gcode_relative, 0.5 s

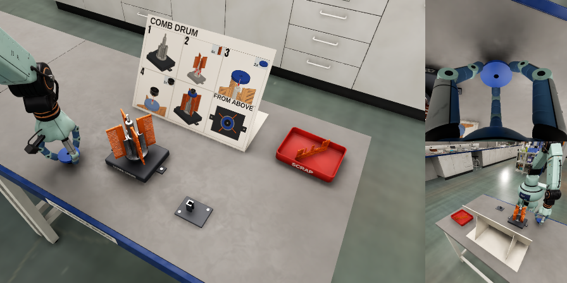R 380 324 32, 0 0 -100, 12 99 0, 51, tips 0 -33 146, 29 17 146, -29 17 146. Base. Camera 163 -342 704, 55 41 -73, 60 -80 1

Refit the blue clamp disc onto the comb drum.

G91 G1 X0.5 Y0.1 Z89.3 A0.0 B0.0 C0.0 S36.4
